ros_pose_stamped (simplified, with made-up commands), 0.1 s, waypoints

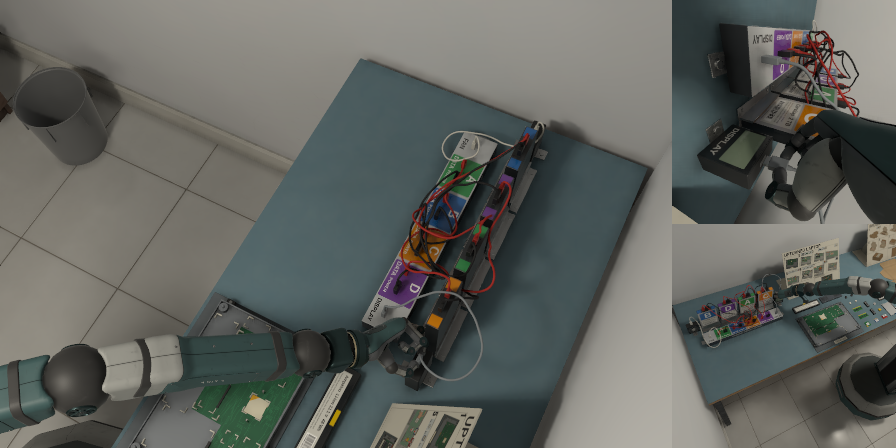R 787 -452 88, 23 -78 -58, 96 29 -1, 4, tips 18 33 107, 19 59 109, 6 45 63. Base. Camera 473 -692 1431, 26 36 -89, 71 -70 -7
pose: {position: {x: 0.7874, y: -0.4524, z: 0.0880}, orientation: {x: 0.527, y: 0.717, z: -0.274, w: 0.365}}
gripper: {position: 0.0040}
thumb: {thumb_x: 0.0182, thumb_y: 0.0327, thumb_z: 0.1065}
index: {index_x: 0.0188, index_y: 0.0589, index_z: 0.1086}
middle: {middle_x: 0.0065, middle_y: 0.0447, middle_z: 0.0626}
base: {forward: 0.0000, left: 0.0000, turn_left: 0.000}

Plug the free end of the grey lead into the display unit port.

pose: {position: {x: 0.7867, y: -0.4584, z: 0.0873}, orientation: {x: 0.531, y: 0.715, z: -0.275, w: 0.363}}
gripper: {position: 0.0000}
thumb: {thumb_x: 0.0186, thumb_y: 0.0417, thumb_z: 0.1024}
index: {index_x: 0.0195, index_y: 0.0501, index_z: 0.1035}
middle: {middle_x: 0.0065, middle_y: 0.0448, middle_z: 0.0634}
